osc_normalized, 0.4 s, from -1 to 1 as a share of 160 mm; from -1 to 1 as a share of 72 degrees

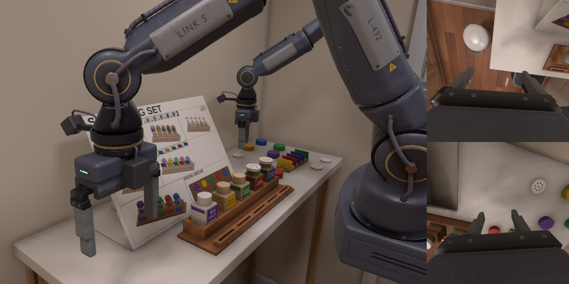R 543 -155 99, 0 0 -100, 29 -96 0, 60. L 398 515 158, 0 0 -100, 0 -100 0, 110. Base. Camera 59 808 427, 51 -81 -29, -84 -54 3

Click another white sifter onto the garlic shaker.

[0.322, -0.465, -0.146, 0.000, 0.000, 0.000, -0.10, 0.000, 0.000, 0.000, 0.000, 0.000, 0.000, -1.00, 0.000, 0.000, 0.000]
